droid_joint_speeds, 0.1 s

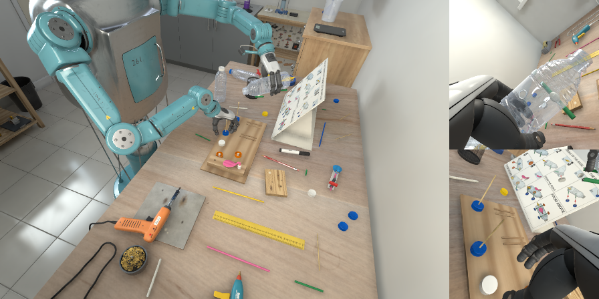R joints 44 17 -60 101 28 -69 23, 459 13 848, 0 1 -100, 75 66 1, 46, tips 15 16 125, 24 77 125, 6 77 125. L joints 83 45 -81 92 80 -37 -6, 599 139 1009, 24 -14 -96, -60 76 -26, 24, tips 21 -27 123, 22 -67 125, 3 -65 125. Torso joints 326. Base. Camera 666 -668 1471, -19 67 -72, 94 34 7

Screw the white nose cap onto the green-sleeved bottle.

[-0.08, -0.01, -0.04, -0.11, -0.08, 0.15, -0.01, 0.53, 0.000, 0.000, 0.000, 0.000, 0.000, 0.000, 0.000, 0.000, 0.000, 0.13, 0.04, -0.17, -0.03, 0.09, 0.08, 0.31, 0.91, 0.000, 0.000, 0.000, 0.000, 0.000, 0.000, 0.000, 0.000, 0.000, -0.004, 0.000, 0.000, 0.00]
